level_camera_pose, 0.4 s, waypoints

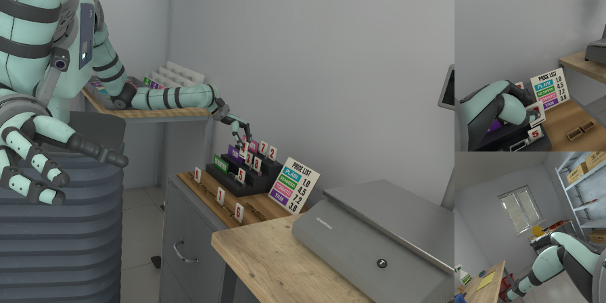R -104 137 298, 94 23 -25, -22 -16 -96, 81, tips 13 -10 103, 18 89 104, 3 90 105. L 98 378 1138, 29 82 -49, -86 0 -51, 2, tips 13 -33 103, 18 -48 104, 4 -47 105. Base. Camera 1276, 4 34 94, 99 -11 0
R474534324594523475478484404081t500500500i500500500m500500500 L525595534529582451414500449002t500500500i500500500m500500500 B500500500

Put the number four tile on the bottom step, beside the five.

R474534325 L520606548529582451414500449000t500492497i500504499m500503498
